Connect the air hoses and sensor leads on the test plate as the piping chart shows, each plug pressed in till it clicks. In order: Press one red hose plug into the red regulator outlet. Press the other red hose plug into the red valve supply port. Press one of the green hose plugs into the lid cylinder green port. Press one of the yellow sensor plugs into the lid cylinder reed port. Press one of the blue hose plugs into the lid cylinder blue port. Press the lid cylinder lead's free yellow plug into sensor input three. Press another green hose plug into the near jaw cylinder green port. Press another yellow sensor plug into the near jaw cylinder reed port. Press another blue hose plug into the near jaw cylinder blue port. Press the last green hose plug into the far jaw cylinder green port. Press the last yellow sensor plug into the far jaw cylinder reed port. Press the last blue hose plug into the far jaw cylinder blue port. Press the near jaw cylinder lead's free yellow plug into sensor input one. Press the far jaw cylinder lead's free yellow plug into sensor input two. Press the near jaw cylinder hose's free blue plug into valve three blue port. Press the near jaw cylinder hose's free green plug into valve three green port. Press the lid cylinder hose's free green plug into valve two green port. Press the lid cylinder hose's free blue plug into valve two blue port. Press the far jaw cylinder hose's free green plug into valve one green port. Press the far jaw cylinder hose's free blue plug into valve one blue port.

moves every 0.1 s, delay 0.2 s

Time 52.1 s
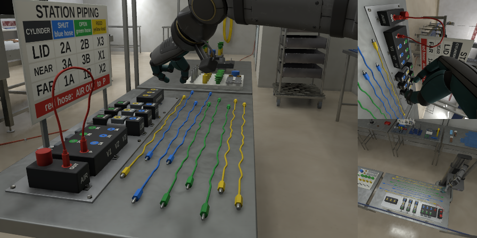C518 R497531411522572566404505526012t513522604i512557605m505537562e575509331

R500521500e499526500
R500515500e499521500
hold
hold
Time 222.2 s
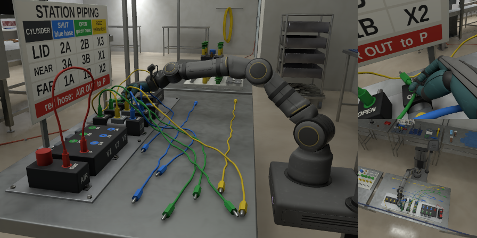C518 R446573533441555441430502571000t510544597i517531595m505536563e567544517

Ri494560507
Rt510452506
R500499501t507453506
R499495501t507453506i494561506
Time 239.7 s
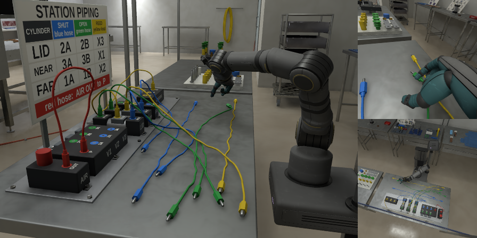C518 R537572553465581547584505554025t513513605i513565605m505536563e586533457

R502496504501479491500
R502496504501479492500
R503496504501478492500
R503496504500478492500
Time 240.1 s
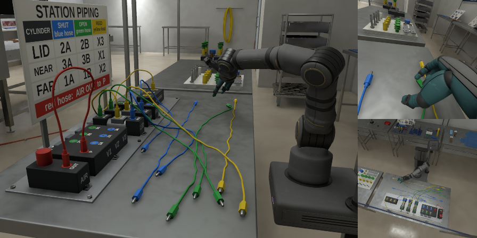C518 R538571554462585537564496576025t513513605i513565605m505536563e593530457

R502496504500479492500
R502496504500479492500
R502496504500479492500
R502495504501479492500
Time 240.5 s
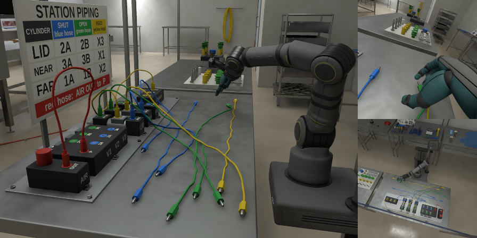C518 R539569555462588527541490591025t513513605i513565605m505536563e600528459

R501496503501480492500
R501497502501486494500
R500499501500493497500
hold
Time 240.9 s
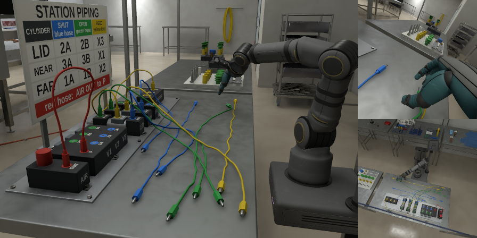C518 R540568556465592518516486598025t513513605i513565605m505536563e606526462

R499500501
hold
R500500501500499500500t500504500i500498500
R500498502500493497500t500506500i500495500
R501497502500486494500t500506500
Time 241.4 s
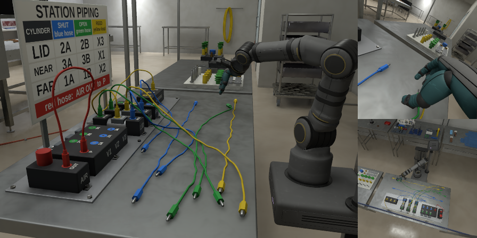C518 R540568556467593516509486599025t513513605i513565605m505536563e608525463

R501496504500480492500t500505500i500496500
R501496504500478492500t500505500i500496500
R501496504500478492500i500496500
R502496503501479492500t500501499i500499500
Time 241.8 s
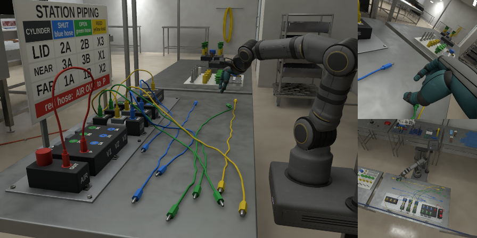C518 R541567557471595511491486599016t513519605i513560605m505536563e610525466

R502496503501479492500t500509497i501492498m500500499
R501496503501479492500t499501500i499499500m500501500
R500496503500478491500t500507499i501493499m500500499
R500496504500478491500t501516495i502484495m500500498
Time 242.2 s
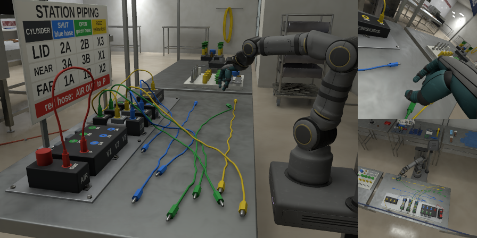C518 R542565557477597506468486594011t513523604i513557605m505536562e614523471

R501496503500478491500t500497501i500501501m500500501
R501496503500479492500m500500501
R501496503501479492500i498510503
R501497503502479492500
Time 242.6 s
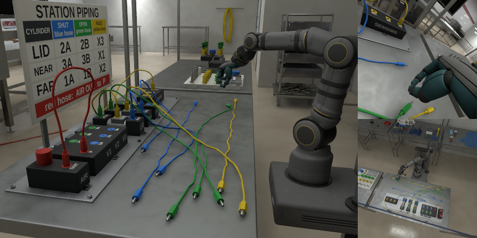C518 R543564558488599501440492580000t513531603i514549604m505536562e615522477

R502499503504480492500
R502501503505481493500
R502502503506483494500
R502504502508484494500
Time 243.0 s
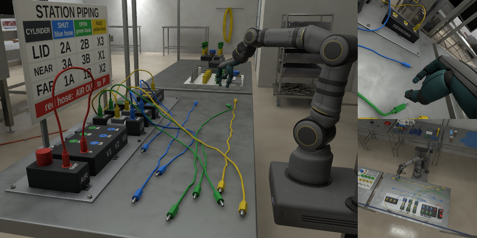C518 R544563559497600502422496562010t513523605i513555606m505536562e614522482

R503504502509486495500
R503505502510487495500
R503506502511488496500
R503507502511488497500
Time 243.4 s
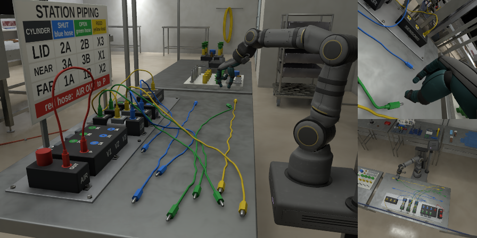C518 R545564560502599512411497546011t513523605i513555606m505536562e615521483

R503507502511488497500
R503507502511489497500
R503507502511489497500
R503507502511489497500
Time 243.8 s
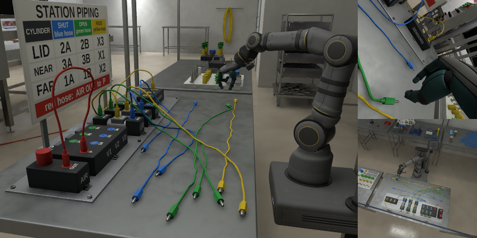C518 R546567561504597526405495532011t513523605i513555606m505536562e617522482

R503507502511489497500
R503507502511489497500
R504507502511489497500
R504507502511488497500
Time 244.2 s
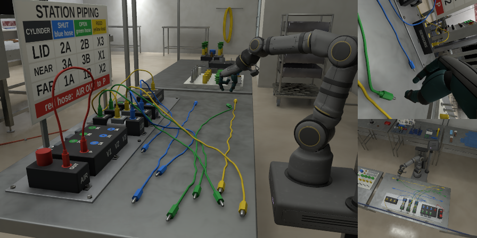C518 R547569562503592539402495518011t513523605i513555606m505536562e620522480

R503508502511488497500
R503508502511488497500
R503507502511489497500
R504507503511489497500
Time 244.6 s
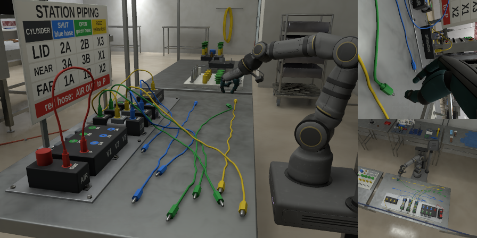C518 R548571563499586552400497503011t513523605i513555606m505536562e623523480

R504507502511489496500
R504508503511489496500
R503507502510490497500
R502506502508492498500
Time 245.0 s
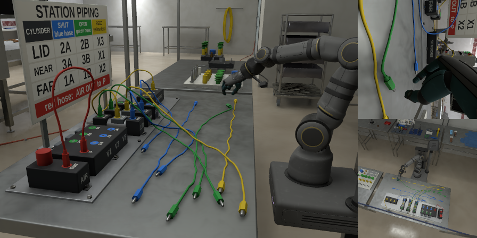C518 R550573564495579561400501491011t513523605i513555606m505536562e627524481

R501503501505495499500
hold
hold
hold
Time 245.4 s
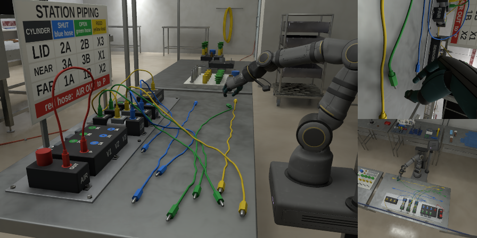C518 R551575565490572569402505480011t513523605i513555606m505536562e631525482

R499508499
R499515498501499500500
R499520498
R499519500
R499513501
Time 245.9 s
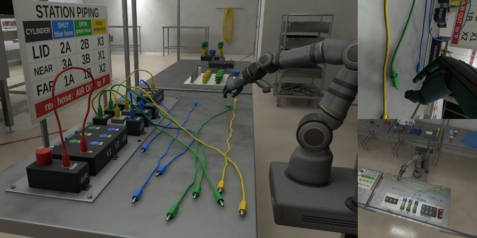C518 R551577565490572569402505480011t513523605i513555606m505536562e631526482

hold
hold
hold
R499505501
